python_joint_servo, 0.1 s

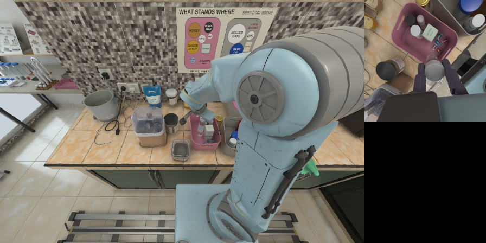R joints -47 9 -26 125 -41 46 74, 446 89 1110, 29 -28 -91, -69 -73 0, 31. Torso joints 573. Base. Head 0 49. Camera 18 185 1558, 66 0 -75, 0 -100 0
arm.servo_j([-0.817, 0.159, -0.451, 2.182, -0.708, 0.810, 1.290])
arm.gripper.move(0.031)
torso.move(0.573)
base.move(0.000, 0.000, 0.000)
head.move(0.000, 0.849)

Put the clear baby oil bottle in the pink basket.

arm.servo_j([-0.809, 0.228, -0.454, 2.236, -0.699, 0.676, 1.382])
arm.gripper.move(0.000)
